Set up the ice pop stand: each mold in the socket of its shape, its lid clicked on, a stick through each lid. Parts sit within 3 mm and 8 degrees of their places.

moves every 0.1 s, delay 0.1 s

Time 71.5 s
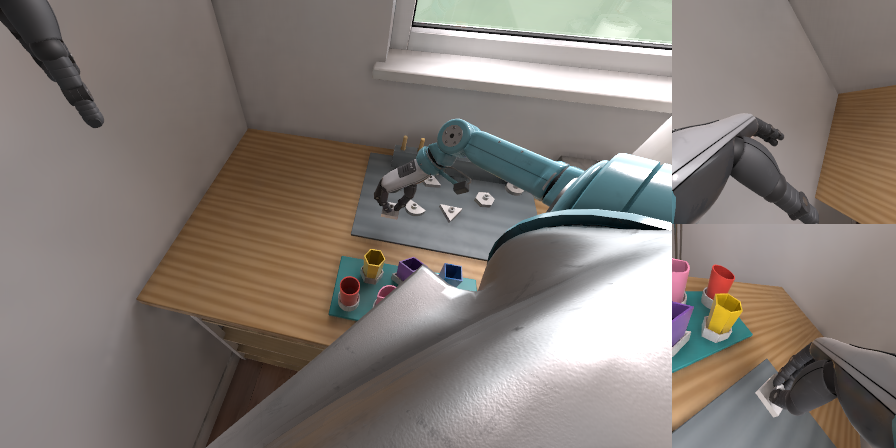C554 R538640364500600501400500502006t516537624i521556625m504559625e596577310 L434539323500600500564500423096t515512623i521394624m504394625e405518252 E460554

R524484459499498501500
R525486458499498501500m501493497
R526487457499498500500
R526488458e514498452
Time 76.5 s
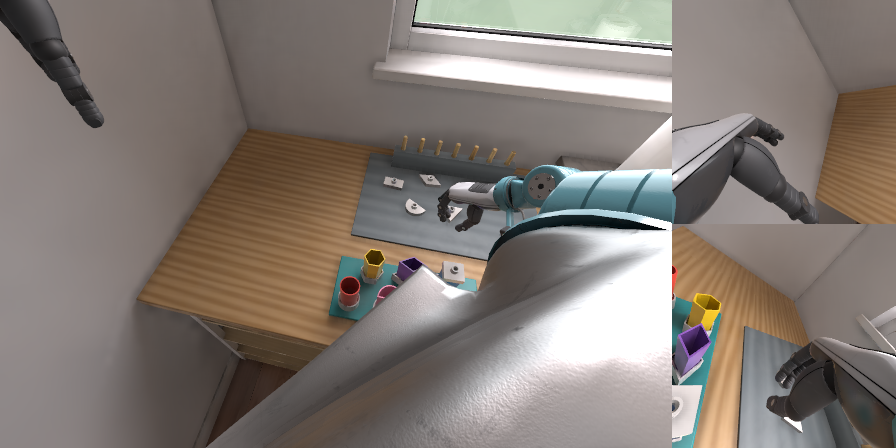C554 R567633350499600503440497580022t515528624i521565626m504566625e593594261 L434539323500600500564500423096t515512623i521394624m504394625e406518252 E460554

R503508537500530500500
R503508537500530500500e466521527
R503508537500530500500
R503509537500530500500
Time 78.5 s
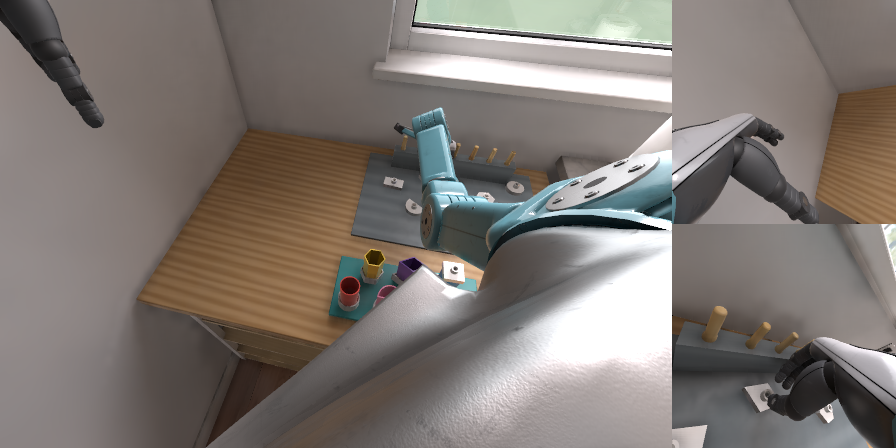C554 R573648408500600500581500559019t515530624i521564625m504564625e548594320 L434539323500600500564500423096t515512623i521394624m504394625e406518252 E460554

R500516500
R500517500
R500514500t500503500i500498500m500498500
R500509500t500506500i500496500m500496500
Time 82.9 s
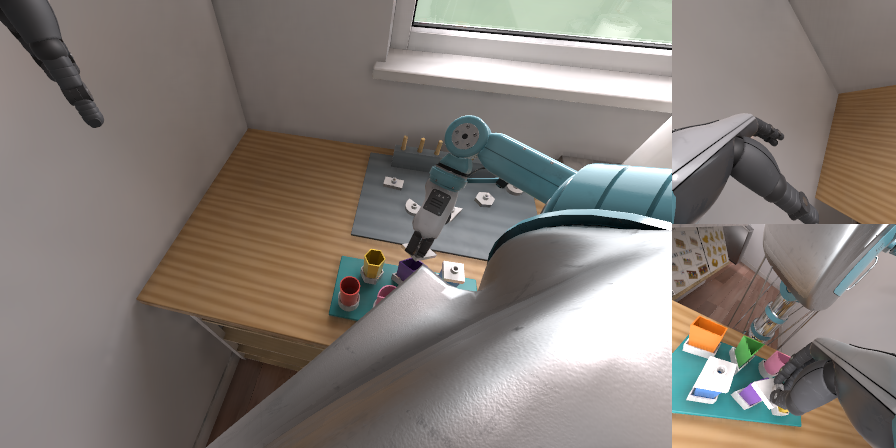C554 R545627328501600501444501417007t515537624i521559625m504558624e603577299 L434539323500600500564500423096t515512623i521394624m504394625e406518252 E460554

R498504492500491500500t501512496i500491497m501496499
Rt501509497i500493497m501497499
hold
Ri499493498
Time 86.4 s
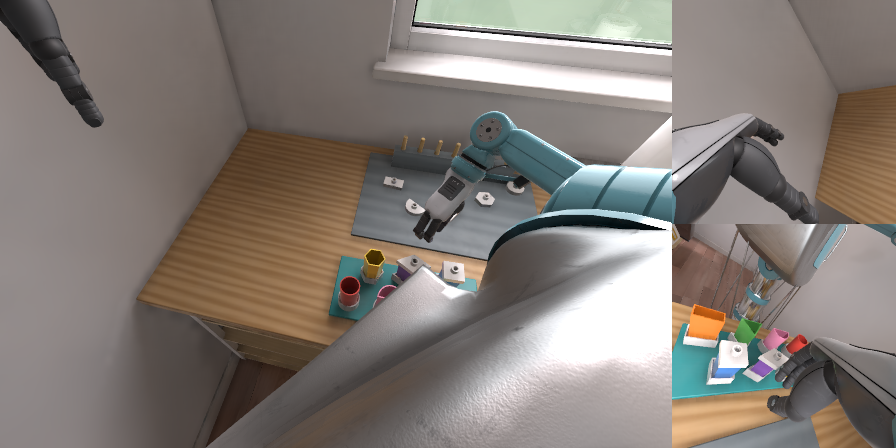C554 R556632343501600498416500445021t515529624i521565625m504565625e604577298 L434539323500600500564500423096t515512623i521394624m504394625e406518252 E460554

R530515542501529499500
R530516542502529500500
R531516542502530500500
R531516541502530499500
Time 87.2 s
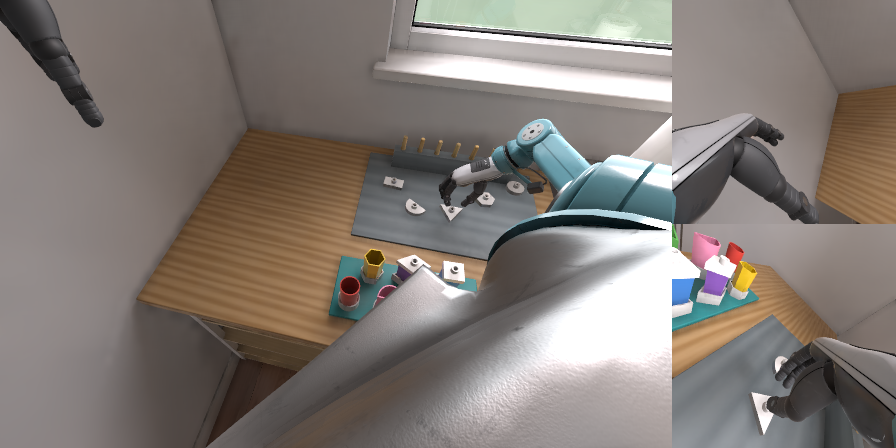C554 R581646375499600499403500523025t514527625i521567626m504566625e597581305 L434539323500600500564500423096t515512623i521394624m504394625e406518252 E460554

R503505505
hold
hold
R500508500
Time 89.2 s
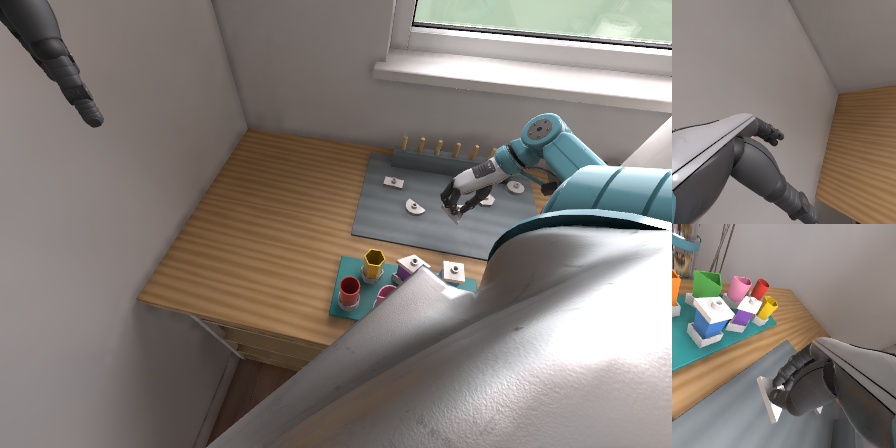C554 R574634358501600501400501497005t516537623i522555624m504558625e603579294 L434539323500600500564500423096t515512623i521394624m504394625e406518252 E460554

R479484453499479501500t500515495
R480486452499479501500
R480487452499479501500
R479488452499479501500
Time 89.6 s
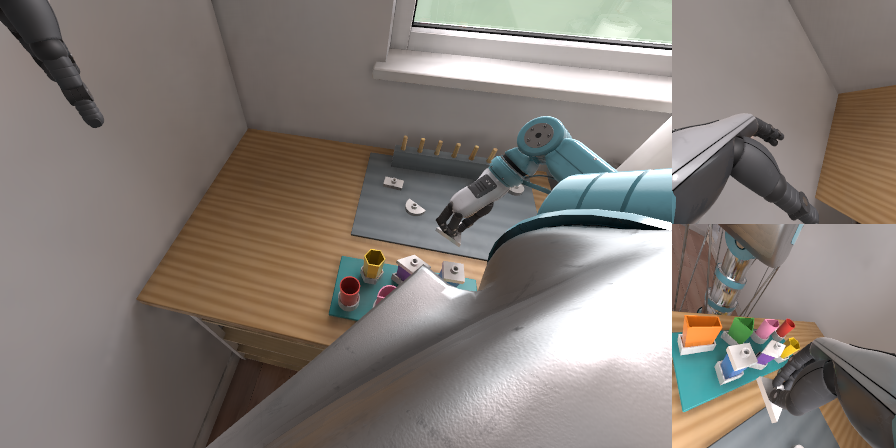C554 R565628338500600501405501468005t516537624i522554624m504558625e608577284 L434539323500600500564500423096t515512623i521394624m504394625e406518252 E460554

R479490451499479500500
R479492451499479500500
R479495451499479501500t500514495i499493497
R480500454499480501500
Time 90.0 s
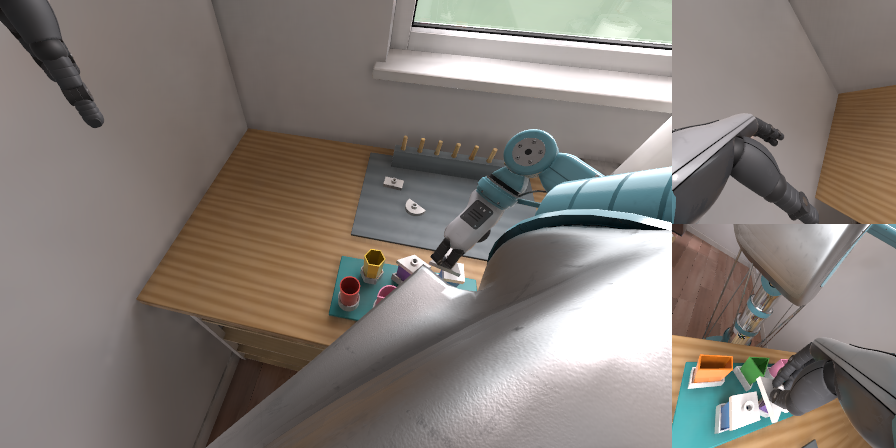C554 R556623317501600501420501440005t516537624i522554624m504559625e610576276 L434539323500600500564500423096t515512623i521394624m504394625e406518252 E460554

R484510465499485501500
R490518478499490500500
R495514489
R499505497500498501500
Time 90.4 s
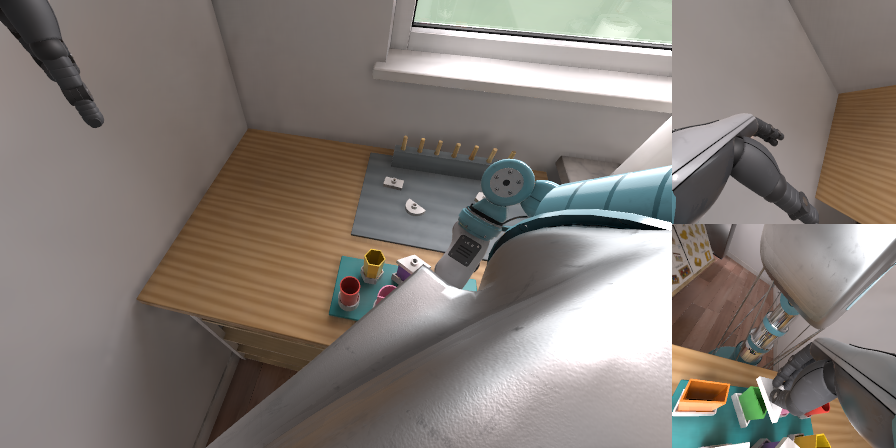C554 R550627305500600500432501426005t515537624i522554624m504559625e610576273 L434539323500600500564500423096t515512623i521394624m504394625e406518252 E460554

Rt500511496i499495498
R500500500t500509497i499497499m500494498
hold
R501501501500498500500i499496499
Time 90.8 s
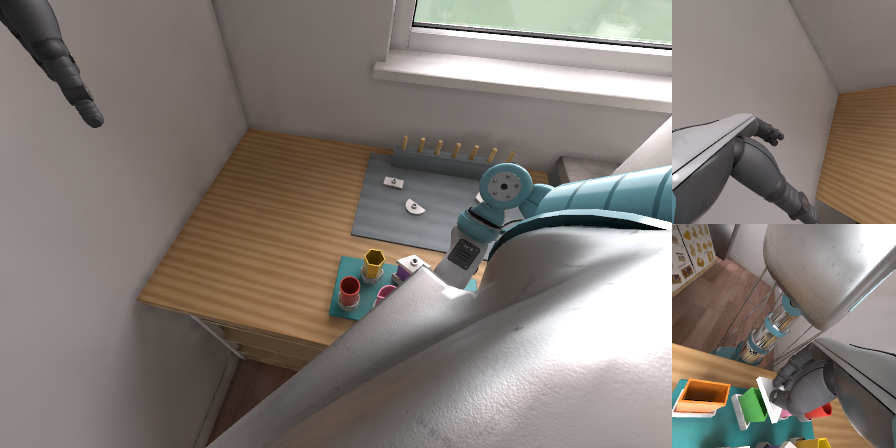C554 R550628304500600500434500425005t515536624i521555624m504558625e610576273 L434539323500600500564500423096t515512623i521394624m504394625e406518252 E460554

R502503502500496501500
R501510501
R500516500
R500516500t499508497
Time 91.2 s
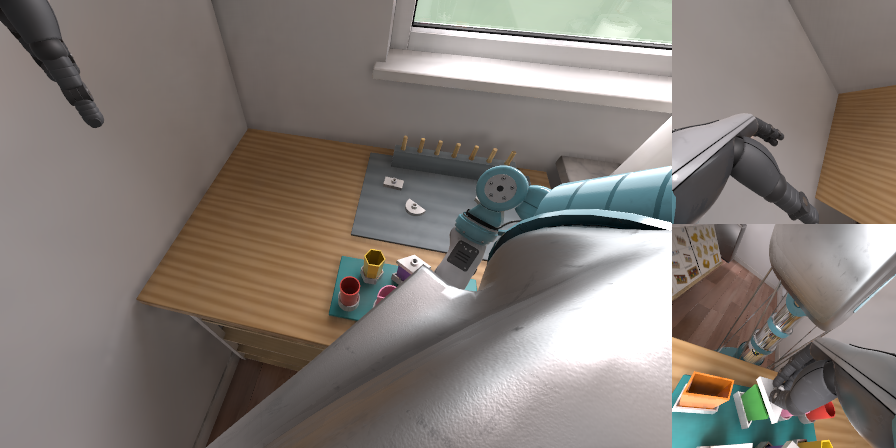C554 R550631304499600500436499423005t515536624i521555625m504558625e610576274 L434539323500600500564500423096t515512623i521394624m504394625e406518252 E460554

R500513500t499507498
R500510500
R500508500i500496499m501495498
R501508501t500510497m501495498
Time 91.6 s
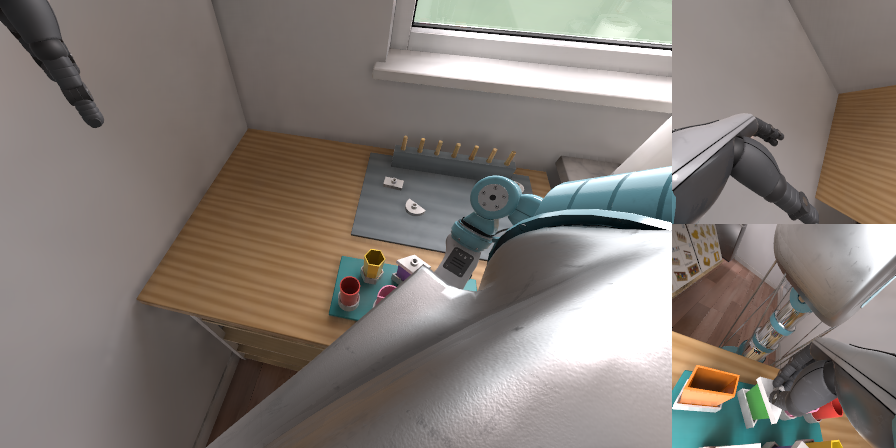C554 R550636304499600500437499423006t515535624i521554625m504558625e609578274 L434539323500600500564500423096t515512623i521394624m504394625e406518252 E460554

Rt501512496i500494497m501496498
Rt501514495i499493497
hold
R501507500t501510497i499494498m500496499
R500503500t500503499i500498499m500498499
R500500500t500499500i500501500m500501500
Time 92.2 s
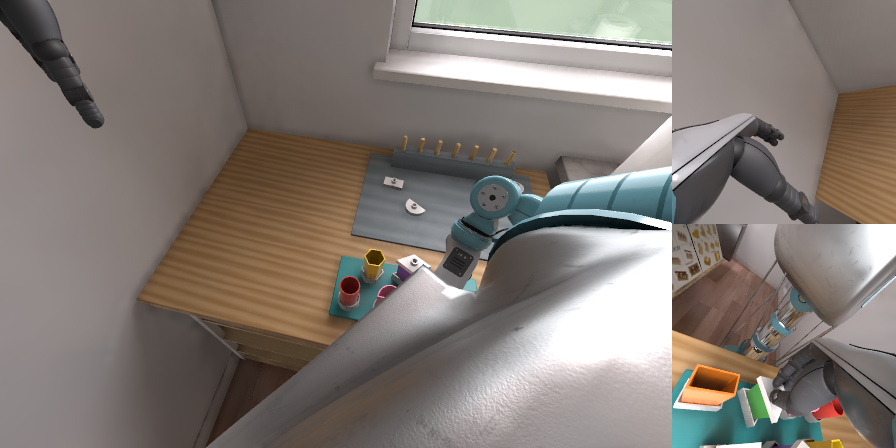C554 R550636305499600501437500423005t515536623i521554624m504558625e609578274 L434539323500600500564500423096t515512623i521394624m504394625e406518252 E460554

Rt500498500i500502500m500502500
R501500500t500497500i500502500m500502500
Rt500497500i500503500m500502500
Rt500496500i500504500m500503500
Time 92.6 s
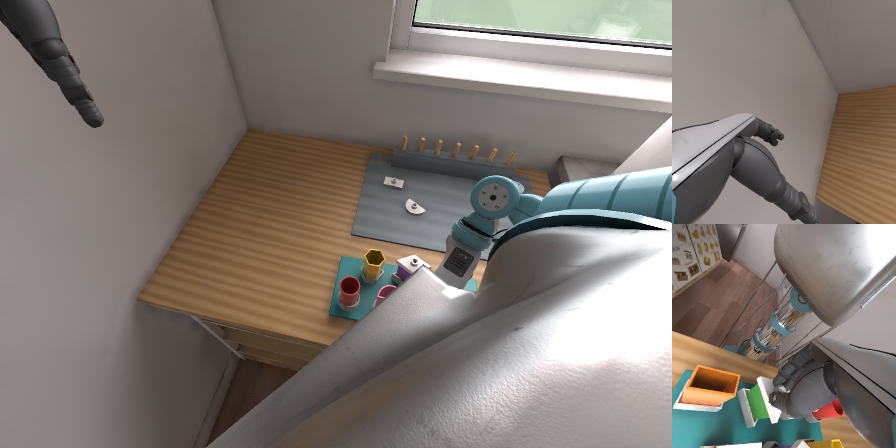C554 R550636304499600500436499423010t515533624i521557625m504561625e609577274 L434539323500600500564500423096t515512623i521394624m504394625e406518252 E460554

Rt500498500m500503500
hold
Ri500503500
R499497501t500498500i500505500m500502500
R499486508500504500500t500497501i500505501
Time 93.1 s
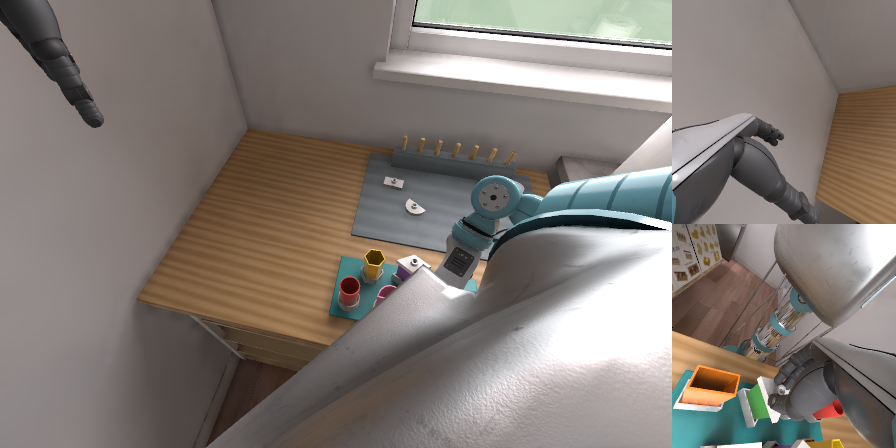C554 R550636304499600500436499423016t515531624i521561625m504564625e609577273 L434539323500600500564500423096t515512623i521394624m504394625e406518252 E460554

R499477518500510500500
R498480532500517500500
R497489546500523500500t500498500i500501500m500501500
R497498553499526500500
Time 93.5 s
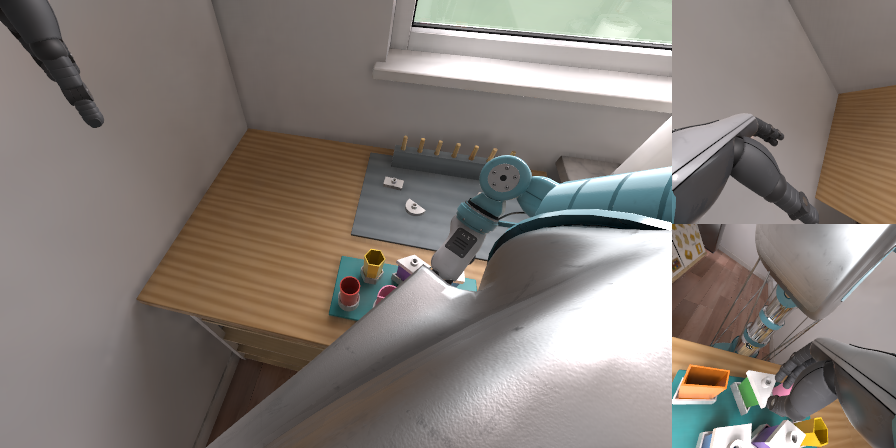C554 R550628312499600501426500433022t515528624i521566625m504566625e609577276 L434539323500600500564500423096t515512623i521394624m504394625e406518252 E460554

R497504554500527500500t500499500
R497507554500527500500
R497509553500527500500
R497511553501526500500
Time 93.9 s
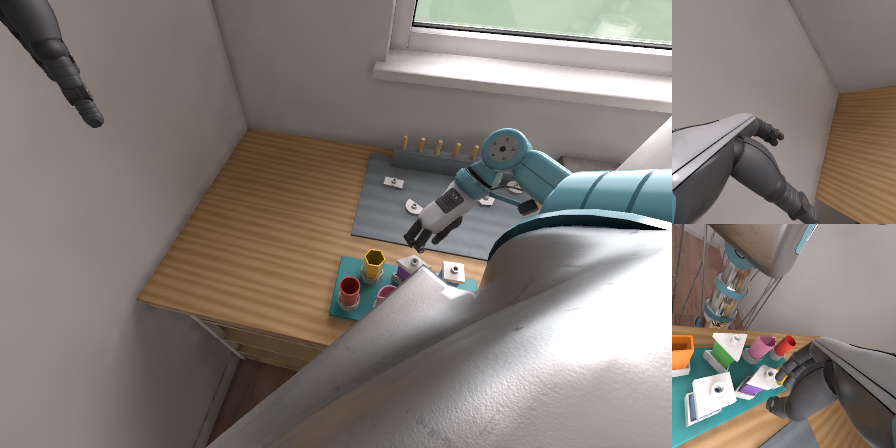C554 R549629335499600500406499466024t515527624i521566625m504566625e605581285 L434539323500600500564500423096t515512623i521394624m504394625e406518252 E460554

R497513553501526499500
R497513553501526499500
R497512553501526500500
R497512553501526500500
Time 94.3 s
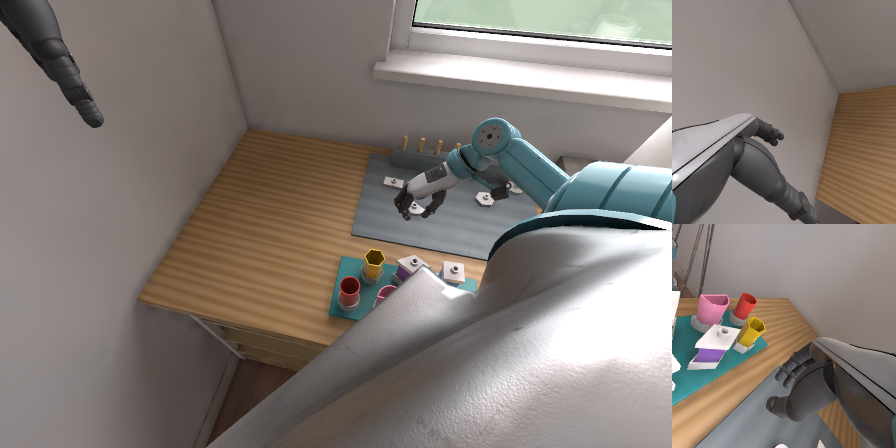C554 R548634358499600500400499504024t515527624i521566625m504566625e599585295 L434539323500600500564500423096t515512623i521394624m504394625e406518252 E460554

R497513553501527500500
R497514553501527499500
R497514552501526499500
R496514552501526499500
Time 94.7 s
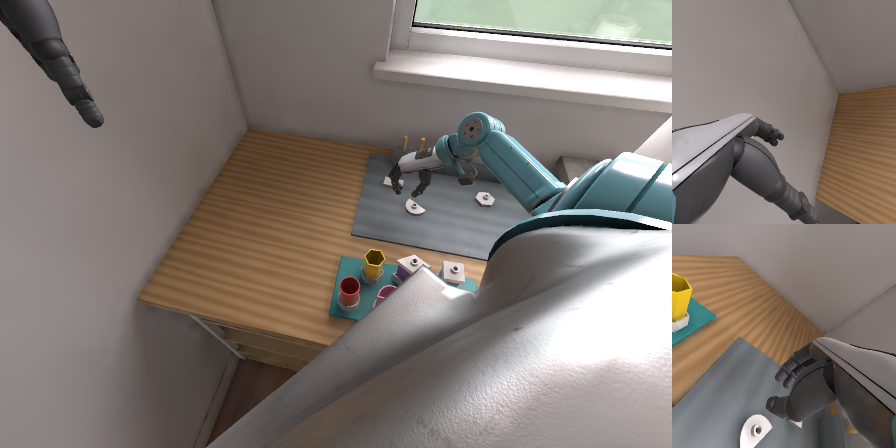C554 R547639380499600499409499542024t515527624i521566625m504566625e590587305 L434539323500600500564500423096t515512623i521394624m504394625e406518252 E460554

R496515550501525499500
R497516541501520499500
R498517529501514499500
R499512515501508499500
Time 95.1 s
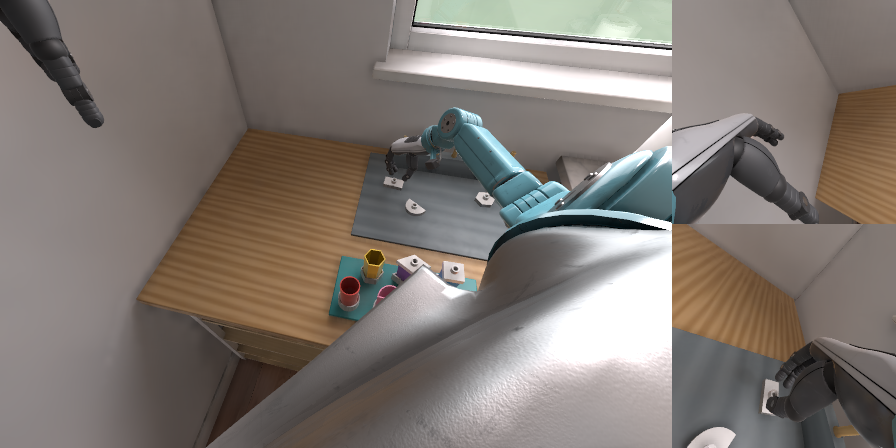C554 R546645401499600499429500571024t515527624i521566625m504566625e578588317 L434539323500600500564500423096t515512623i521394624m504394625e406518252 E460554

hold
hold
hold
R500509500
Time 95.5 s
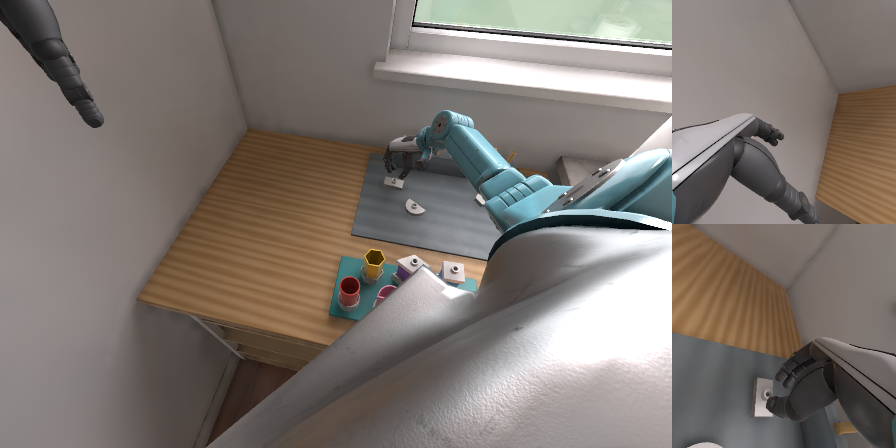C554 R545648405500600500435500576024t515527624i521566625m504566625e574588319 L434539323500600500564500423096t515512623i521394624m504394625e406518252 E460554

R500517500t500503500i500497500m500498500
R499519500t500505500i500495500m500496500
R499516500t500505500m500496500
R500510500t500505500i500495500m500495500
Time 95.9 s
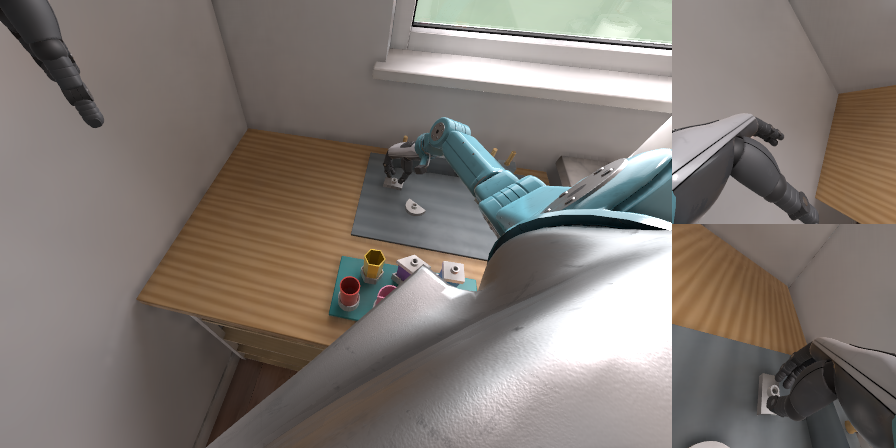C554 R545653405500600500434500576020t515529624i521564625m504565625e571589320 L434539323500600500564500423096t515512623i521394624m504394625e406518252 E460554

Rt500504500i500495500m500495500
Rt500505500m500495500
Rt500503499i499497499m501500500
R501499499t501509497i499494498m500499499
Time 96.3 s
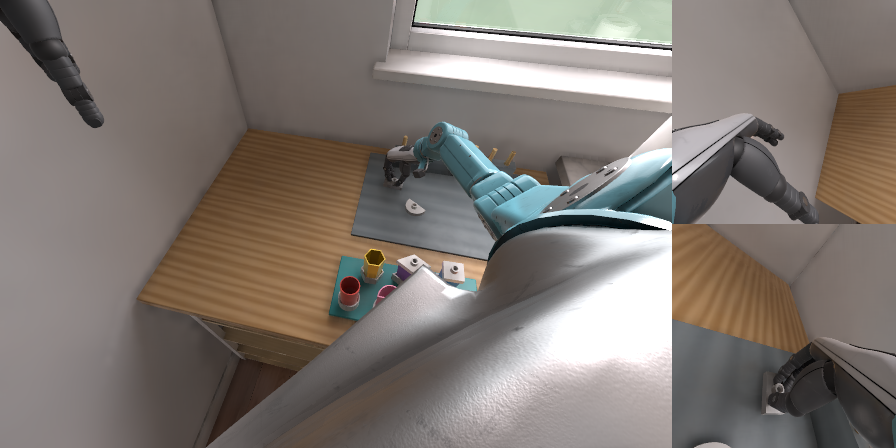C554 R545656405500600500434500576011t515533625i522560626m504559625e570589320 L434539323500600500564500423096t515512623i521394624m504394625e406518252 E460554

R502487494t502515494i499490496m500497498
R503473487500499500500t502516494i499489496m500496498
R507468473t501515495i499488496m500494498
R509471461500499501500
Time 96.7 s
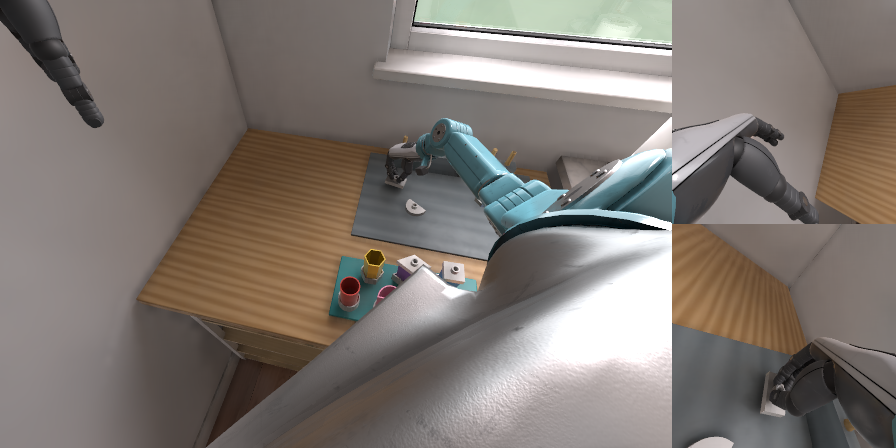C554 R546650402501600500434500575006t516537623i521558625m504559625e575589317 L434539323500600500564500423096t515512623i521394624m504394625e406518252 E460554

R511476454500498501500e536502460
R512481451
R512485450499498500500
R512487449499498500500
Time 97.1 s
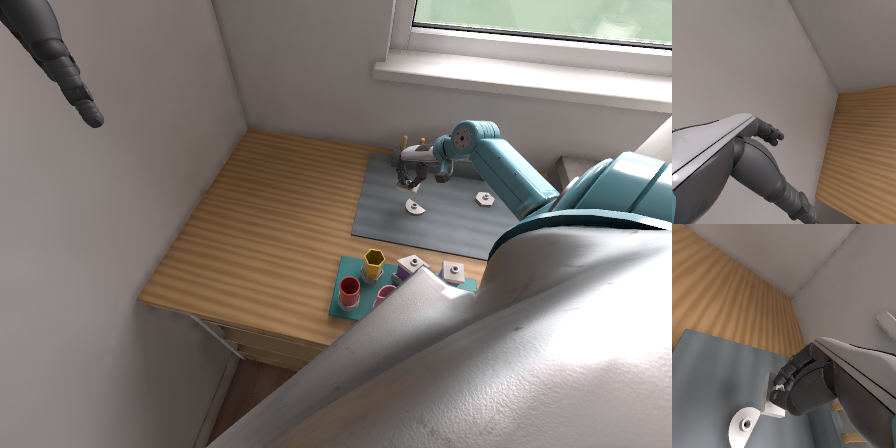C554 R549640387500600501433499574006t515536624i521557625m504558625e591590300 L434539323500600500564500423096t515512623i521394624m504394625e405518252 E460554

R513489448499498500500
R513490448499498500500
R513491448
R513491448499498501500
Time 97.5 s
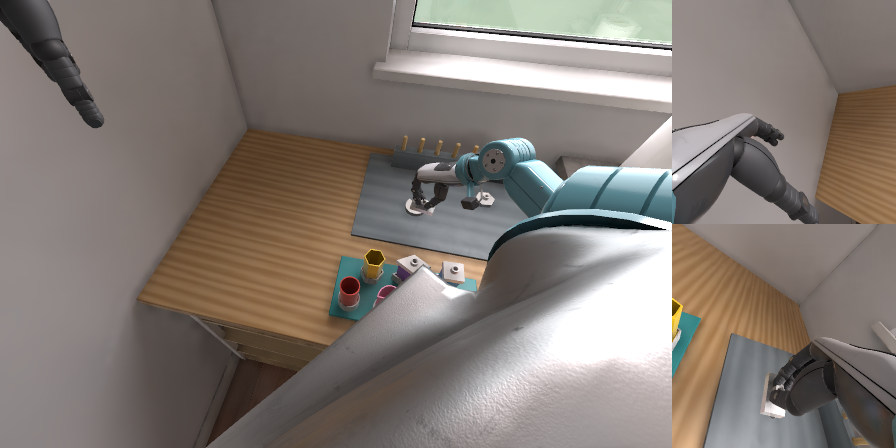C554 R555634362500600501431500572006t515536624i521557625m504558625e600588280 L434539323500600500564500423096t515512623i521394624m504394625e405518252 E460554

R513491449e506490448
R513490449499498500500e503487448
R513491448e495489445
R513491448499498500500e487491444
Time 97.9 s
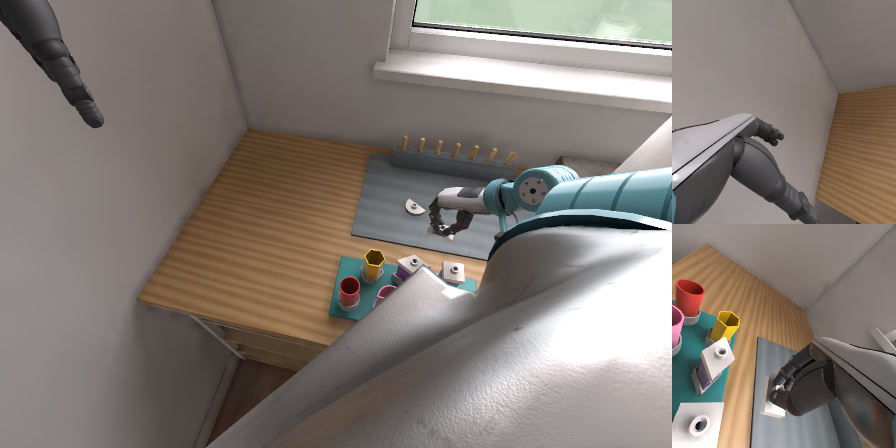C554 R560630340500600501429499570006t515536624i521557625m504558625e603584257 L434539323500600500564500423096t515512623i521394624m504394625e405518252 E460554

R512492449e486484444
R512493449499498500500t500515495e487475446
R513495449e480474447
R512498451500498500500e478471451
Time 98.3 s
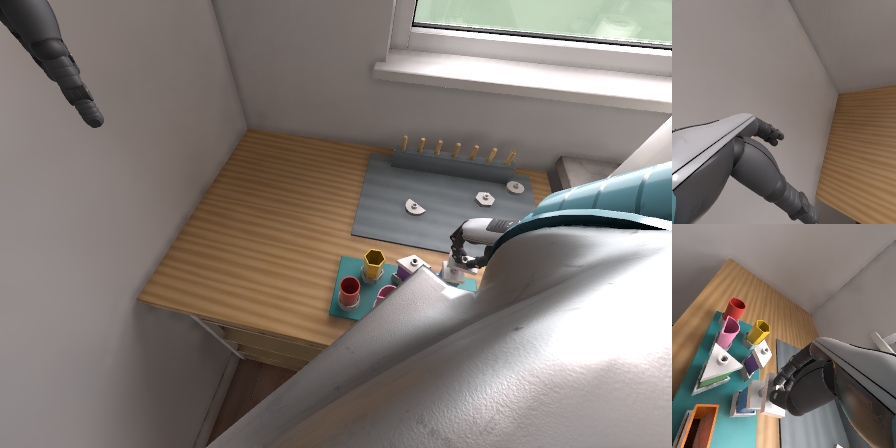C554 R565626318500600500427500569006t515536624i521557625m504558625e597576233 L434539323500600500564500423096t515512623i521394624m504394625e406518252 E460554

R509505460e479477464
R507511472e481489478
R504510486t500514495i500490496e488498490
Re496501498
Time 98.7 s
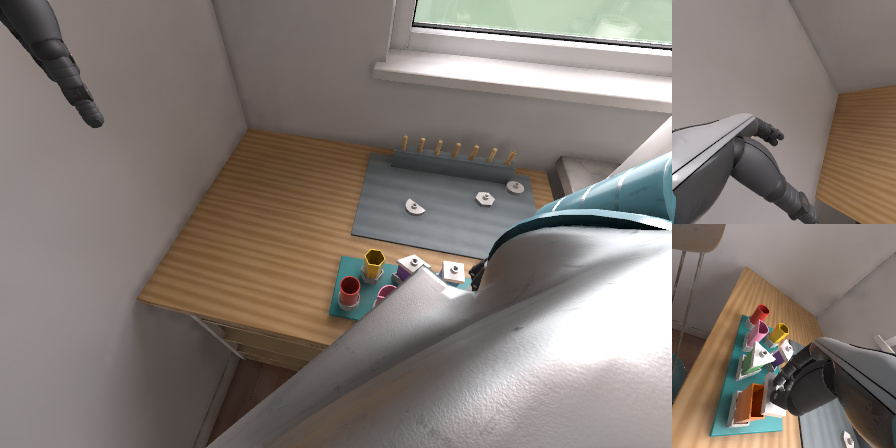C554 R569627302500600501426499567006t515536624i521557625m504558625e587567217 L434539323500600500564500423096t515512623i521394624m504394625e406518252 E460554

hold
R500500500499500500500
Rt500511496i499493497m501496498
R500500500500499500500t500508497i499495498m501497498
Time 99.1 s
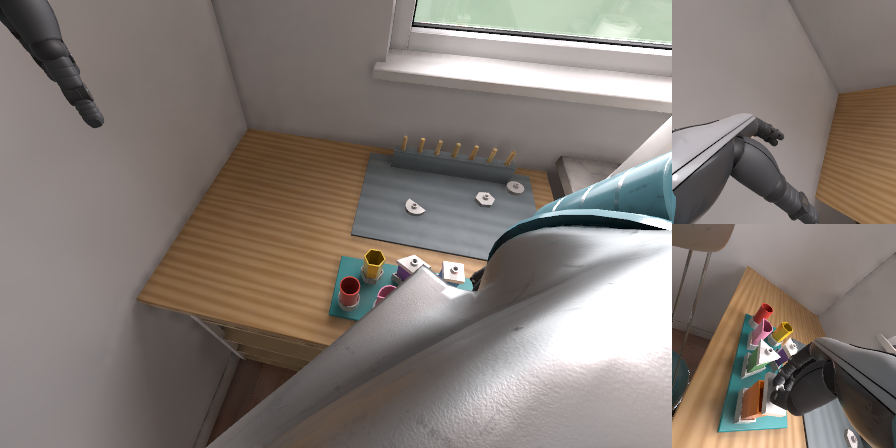C554 R570629299500600500426500567006t514536624i522556625m503558625e586568216 L434539323500600500564500423096t515512623i521394624m504394625e406518252 E460554

R500500500500497501500
R500501500499495502500t501509497
R500501500499494503500t501510497
R500503500499495503500
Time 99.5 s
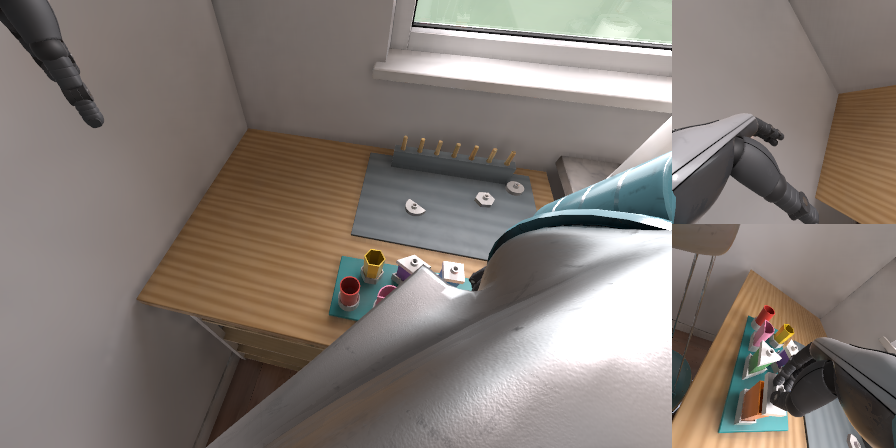C554 R570629299499600500424499565007t514536624i521557625m504559624e588568217 L434539323500600500564500423096t515512623i521394624m504394625e406518252 E460554

R500509500499497501500
R499515500e504502505
R500516500e504500503
R500513499e503499502
